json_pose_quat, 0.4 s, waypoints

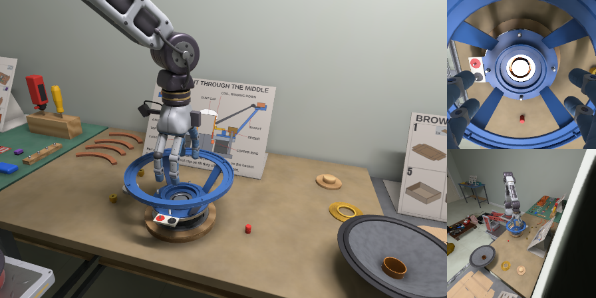R 642 -295 155, 0 -1 -100, 100 0 0, 105, tips 19 -60 146, 18 61 146, -18 60 147, -18 -61 146. Base. Camera 108 -533 488, 87 21 -45, 26 -96 5
{"arm": {"position": [0.642, -0.295, 0.155], "rotation": [0.001, 0.707, 0.707, -0.005], "gripper": 0.105, "thumb": [0.019, -0.060, 0.146], "index": [0.018, 0.061, 0.146], "middle": [-0.018, 0.060, 0.147], "ring": [-0.018, -0.061, 0.146]}, "base": [0.000, 0.000, 0.000]}

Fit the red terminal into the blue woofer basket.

{"arm": {"position": [0.642, -0.295, 0.164], "rotation": [-0.001, 0.707, 0.707, -0.005], "thumb": [0.018, -0.061, 0.146], "index": [0.018, 0.060, 0.146]}}
